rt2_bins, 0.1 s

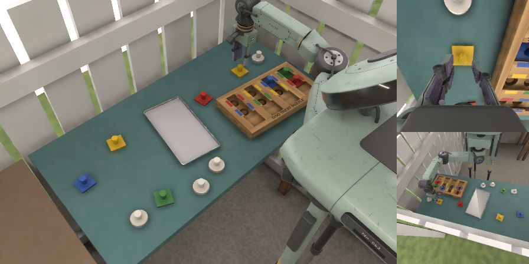R 772 -256 72, 0 0 -100, -100 -3 0, 37. Base. Camera -24 569 996, 50 -38 -78, -61 -80 0

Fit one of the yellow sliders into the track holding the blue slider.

0 128 128 121 128 128 128 177 128 128 128
